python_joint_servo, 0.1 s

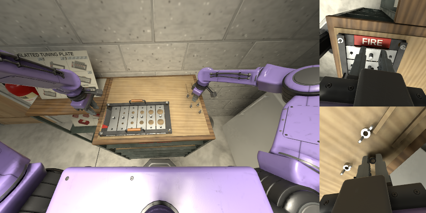R joints 112 34 40 87 -48 -66 6, 555 -246 33, 0 0 -100, 75 -66 0, 14. L joints 159 13 -14 122 -1 -41 90, 410 353 130, -1 0 -100, 100 -4 -1, 28. Torso joints 788. Base. Head 0 58. Camera 120 -1 629, 53 0 -85, 0 -100 0
right.servo_j([1.962, 0.601, 0.694, 1.517, -0.830, -1.149, 0.098])
right.gripper.move(0.014)
left.servo_j([2.778, 0.220, -0.243, 2.129, -0.010, -0.719, 1.572])
left.gripper.move(0.028)
torso.move(0.788)
base.move(0.000, 0.000, 0.000)
head.move(-0.002, 1.011)

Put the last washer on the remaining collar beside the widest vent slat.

right.servo_j([2.033, 0.637, 0.718, 1.641, -0.853, -1.196, 0.105])
right.gripper.move(0.010)
left.servo_j([2.780, 0.219, -0.244, 2.129, -0.009, -0.721, 1.573])
